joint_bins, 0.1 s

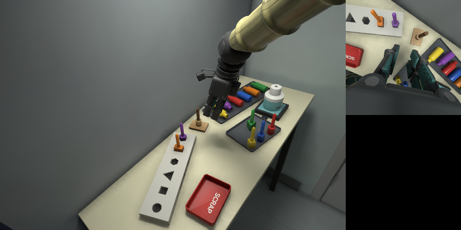R joints 140 -9 -21 97 42 -40 -49, 835 -309 954, 25 5 -97, 17 -98 -1, 30. Torso joints 533. Camera 551 170 1397, 55 -55 -63, -77 -63 -13

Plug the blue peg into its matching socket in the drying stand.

133 128 124 137 131 130 125 69 127
